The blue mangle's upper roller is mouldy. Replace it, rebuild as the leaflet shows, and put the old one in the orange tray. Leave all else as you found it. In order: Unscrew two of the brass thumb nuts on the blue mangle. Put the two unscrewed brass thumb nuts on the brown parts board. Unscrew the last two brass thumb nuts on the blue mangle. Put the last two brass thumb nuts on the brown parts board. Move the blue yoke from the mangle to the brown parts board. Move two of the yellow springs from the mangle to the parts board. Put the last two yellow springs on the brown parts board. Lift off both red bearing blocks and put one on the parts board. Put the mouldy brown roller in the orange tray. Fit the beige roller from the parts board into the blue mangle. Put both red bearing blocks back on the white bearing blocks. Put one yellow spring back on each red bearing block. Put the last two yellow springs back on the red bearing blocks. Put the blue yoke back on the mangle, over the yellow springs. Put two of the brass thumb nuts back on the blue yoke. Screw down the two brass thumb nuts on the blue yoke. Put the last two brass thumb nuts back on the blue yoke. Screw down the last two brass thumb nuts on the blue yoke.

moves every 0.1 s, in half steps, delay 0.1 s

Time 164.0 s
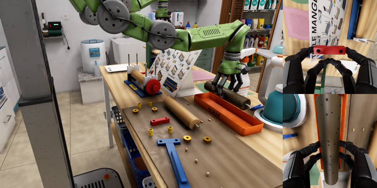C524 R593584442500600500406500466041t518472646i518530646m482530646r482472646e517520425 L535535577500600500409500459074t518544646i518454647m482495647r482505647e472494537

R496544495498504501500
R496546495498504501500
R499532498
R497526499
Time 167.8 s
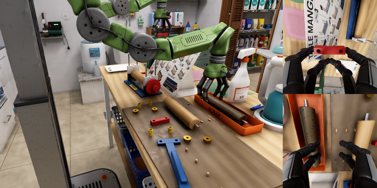C524 R574586435499600500406499465051t518467647i518533646m482534646r482467647e498529420 L531536575499600500409499459074t518544646i518454647m482495647r482505647e468494536

B446504499
B447504500
B455503500
B467502500
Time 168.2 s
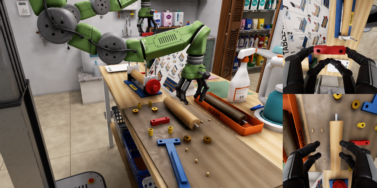C524 R549584427501600500406501466051t518467647i518533646m482534646r482467647e477529413 L506534567501600500409501459074t518544646i518454647m482495647r482505647e447494529

B484502499
hold
hold
hold
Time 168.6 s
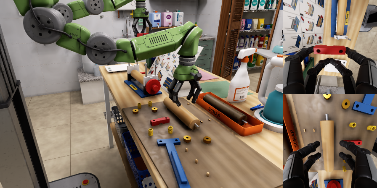C524 R545585425500600500406500466051t518467647i518533646m482534646r482467647e470529410 L502535565500600500409500459074t518544646i518454647m482495647r482505647e439494526

hold
hold
hold
hold
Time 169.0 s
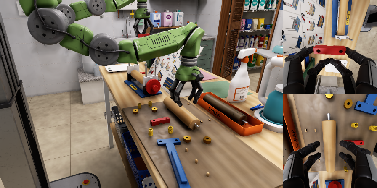C524 R545585425500600500406500466051t518467647i518533646m482534646r482467647e469529410 L503535565500600500409500459074t518544646i518454647m482495647r482505647e439494526

hold
hold
hold
R497498499
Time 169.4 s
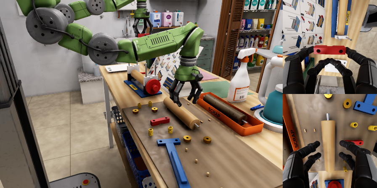C524 R545585425500600500406500466051t518467647i518533646m482534646r482467647e470529410 L503535566500600500409500459074t518544646i518454647m482495647r482505647e439494526

hold
hold
hold
R497500503
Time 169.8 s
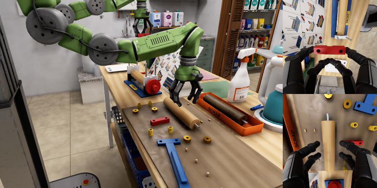C524 R545585425500600500406500466051t518467647i518533646m482534646r482467647e469529410 L502535565500600500409500459074t518544646i518454647m482495647r482505647e439494526

R495508517
R490514531
R486516539
R485516537
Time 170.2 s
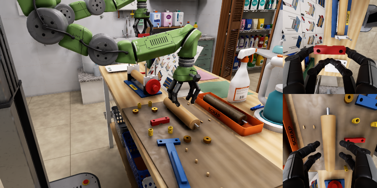C524 R544587430500600500406500466051t518467647i518533646m482534646r482467647e469529412 L503535565500600500409500459074t518544646i518454647m482495647r482505647e439494526

R489518523
R493520509
R497520499
R499522498
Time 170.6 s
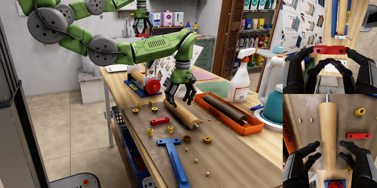C524 R542591434500600500406500466051t518467647i518533646m482534646r482467647e468531414 L502535566500600500409500459074t518544646i518454647m482495647r482505647e439494526

R499528498
R497534499
R497536499
R497532499
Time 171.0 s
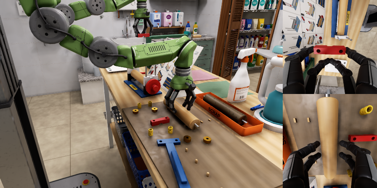C524 R542598434500600500406500466051t518467647i518533646m482534646r482467647e468532414 L503535565500600500409500459074t518544646i518454647m482495647r482505647e439494526

R497518499
hold
hold
Rt500504499i500497500m500498500r500503500
Rt500501500i500495500m500495500r500505500
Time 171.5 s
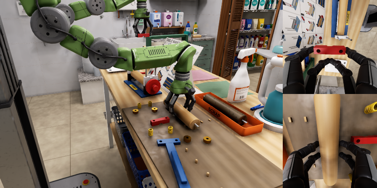C524 R543602434500600500406500466051t518466647i518533646m482534646r482466647e468533414 L503535565500600500409500459074t518544646i518454647m482495647r482505647e439494526

Rr500501500
Ri500495500m500495500r500499500
Rt500502500i500499500m500499500r500502500
Rt500518495i500479494m500479494r500526493
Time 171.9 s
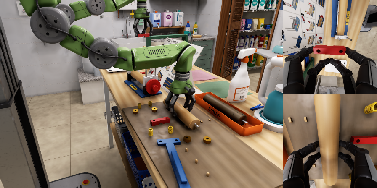C524 R542602434500600500406500466047t518467647i518530647m482530646r482467647e468533414 L503535566500600500409500459074t518544646i518454647m482495647r482505647e439494526

Rt500533488i500460482m500460482r500546480
Rt500541480i500448468m500448469r500556467
R497494499m500448469r500554468
R497474499
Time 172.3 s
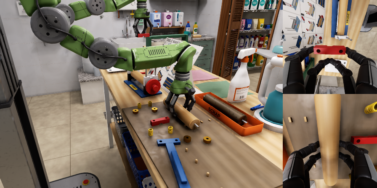C524 R543602434500600500406500466042t518470646i518528646m482529646r482470646e468533414 L503535566500600500409500459074t518544646i518454647m482495647r482505647e439494526

R496450499t500538482i500448469r500552469
R494432508
R490424519
R484414538
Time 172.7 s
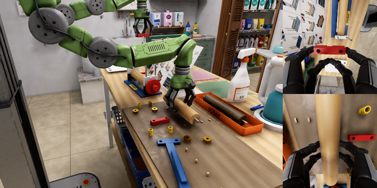C524 R542594435500600500406500466042t518471646i518529646m482529646r482471646e467532414 L503535565500600500409500459074t518544646i518454647m482495647r482505647e439494526

R476410553
R473408561
R471406563501498502500 L496498499
R471406561
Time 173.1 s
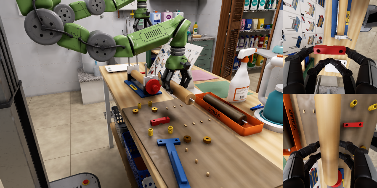C524 R538577444501600500406501466042t518471646i518529646m482529646r482471646e465526417 L503535565500600500409500459074t518544646i518454647m482495647r482505647e439494526

R471406561
R469408562500498500500
R468412564
R463432577501498502500
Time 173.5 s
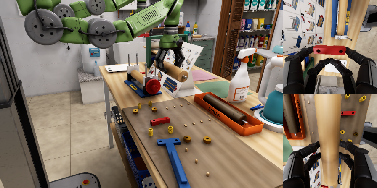C524 R532558458501600499407500464042t518471646i518529646m482529646r482471646e465516423 L503535566500600500409500459074t518544646i518454647m482495647r482505647e439494526

R457452589
R454472597503498501500
R452486598502496499500
R452496598
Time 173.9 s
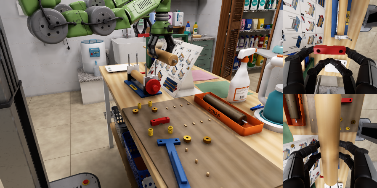C524 R523548476500600500407500463041t518471646i518529646m482529646r482471646e463508432 L503535566500600500409500459074t518544646i518454647m482495647r482505647e439494526

R452494598
R453494595502498499500
R453494595e494468555 Le505502502
R453496595502498499500
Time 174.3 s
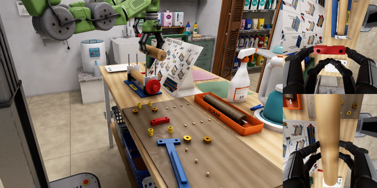C524 R513548497500600499408500462041t518471646i518529646m482529646r482471646e461505443 L502535566500600500409500459074t518544646i518454647m482495647r482505647e439494526

R454502592502496499500
R459532576
R469562557
R480584534
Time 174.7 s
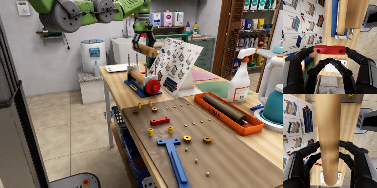C524 R504551517500600499408500460041t518471646i518529646m482529646r482471646e460500455 L502535566500600500409500459074t518544646i518454647m482495647r482505647e439494526

R490584519
R493568509
R495544504
R498518501
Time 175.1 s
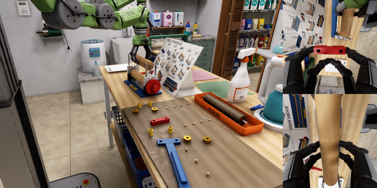C524 R501570524500600499408499460041t518471646i518529646m482529646r482471646e459506459 L503535566500600500409500459074t518544646i518454647m482495647r482505647e439494526

hold
hold
hold
hold
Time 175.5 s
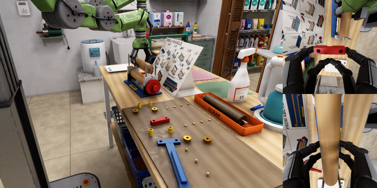C524 R501573524500600500408500460041t518471646i518529646m482529646r482471646e459507459 L502535566500600500409500459074t518544646i518454647m482495647r482505647e439494526

hold
R498494494
R499494492
hold
hold
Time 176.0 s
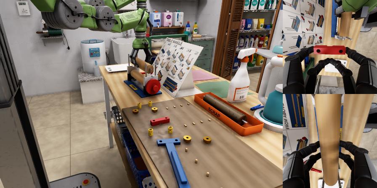C524 R501573524500600500408500460041t518471646i518529646m482529646r482471646e459508458 L502535566500600500409500459074t518544646i518454647m482495647r482505647e439494526

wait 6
R497496497
R497502497501498502500
R497504497
R497506497502498499500
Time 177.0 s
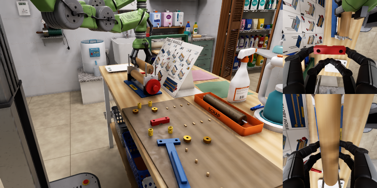C524 R501573524500600500409500459041t518471646i518529646m482529646r482471646e459508458 L502535566500600500409500459074t518544646i518454647m482495647r482505647e439494526

R497506497
R497506497
R497504497
R496506495
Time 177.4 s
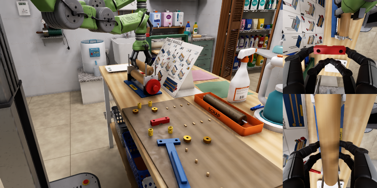C524 R501576524500600500409500458041t518471646i518529646m482529646r482471646e459509458 L502535566500600500409500459074t518544646i518454647m482495647r482505647e439494526

R499506496
R499506496
R499506496
R497506497
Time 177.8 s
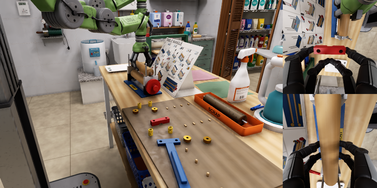C524 R501578524500600500409500458041t518471646i518529646m482529646r482471646e459509458 L502535566500600500409500459074t518544646i518454647m482495647r482505647e439494526

R497504497
R496506495
R498506494t501537483i500447468m500448468
R499504496
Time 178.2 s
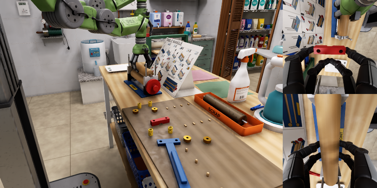C524 R501581524500600500409500459041t518471646i518529646m482529646r482471646e459510458 L502535566500600500409500459074t518544646i518454647m482495647r482505647e439494526

hold
hold
R497500497t500531488i500455477m500455477r500544478
Rt500512497i500481495m500481495r500519495
Rt500499500i500500501m500500501r500500501
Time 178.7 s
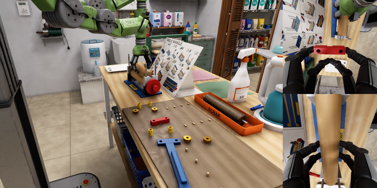C524 R501582524500600500409500459042t519471646i518529646m482529646r482471646e459510459 L502535566500600500409500459074t518544646i518454647m482495647r482505647e439494526

Rt500499500i500501500m500501500r500499500
Rt500499500i500501500m500501500r500499500
Rt500499500i500501500m500501500r500499500
Rt500496500i500505500m500505500r500496500
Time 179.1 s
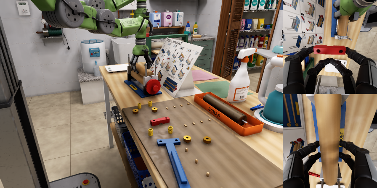C524 R501582524500600501409500459047t519468646i518531647m482531647r482468647e459510459 L502535566500600500409500459074t518544646i518454647m482495647r482505647e439494526

Rt500494500i500507500m500507500r500494500
Ri500506500m500506500r500495500
Rt500498501i500503500m500503500r500498500
R498496494
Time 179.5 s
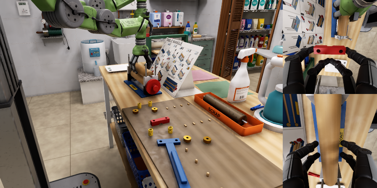C524 R501582524500600501409500458058t519462646i518537647m482537647r482463647e459510459 L502535566500600500409500459074t518544646i518454647m482495647r482505647e439494526

R499484496
R499468496
R499454496
R498448494
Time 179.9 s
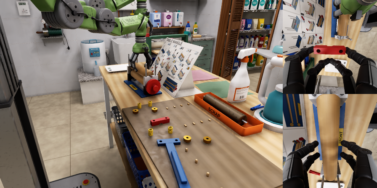C524 R501577524500600501409500459058t519463647i518537647m482537647r482463647e459510458 L502535566500600500409500459074t518544646i518454647m482495647r482505647e439494526

R499446496
R498448494501502502500t500498500i500502500m500502500r500498500
R502450480501512502500t500492500i500508500m500508500r500492500
R504452465498528501500t500487500i500513500m500513500r500487500
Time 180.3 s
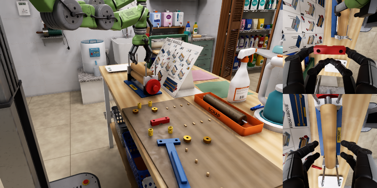C524 R501566523500600501408500460060t519462647i518538647m482538647r482462647e459506458 L502535566500600500409500459074t518544646i518454647m482495647r482505647e439494526

R509456442498548501500t500486500i500514500m500514500r500485500
R513462421498564501500i500510500m500510500
R515472410499570503500
R515482410499572503500
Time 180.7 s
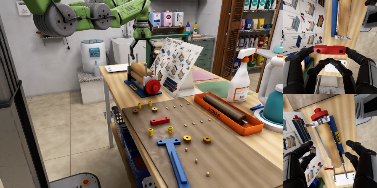C524 R503558511500600501400500497088t519447647i518552647m482552647r482448647e457505449 L502535566500600500409500459074t518544646i518454647m482495647r482505647e439494526

R515492410499574503500
R515498410496574501500
R516500412496574501500
R516502412499574503500
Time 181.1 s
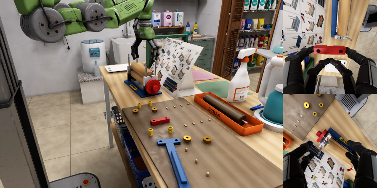C524 R507556492500600501413500549090t519447647i518553647m482553647r482447647e455506437 L502535566500600500409500459074t518544646i518454647m482495647r482505647e439494526

R515502410499574503500e492510452
R515506410498574501500e494522458
R517520409498574501500
R515536410498574501500
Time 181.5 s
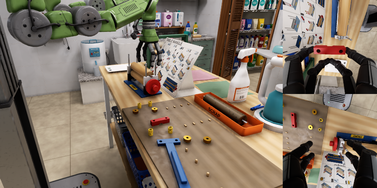C524 R511557473500600501451499587090t519447647i518553647m482553647r482446647e452508426 L502535566500600500409500459074t518544646i518454647m482495647r482505647e439494526

R516546412498574501500
R514552412498574501500
R514554412498572501500
R514552412498572501500
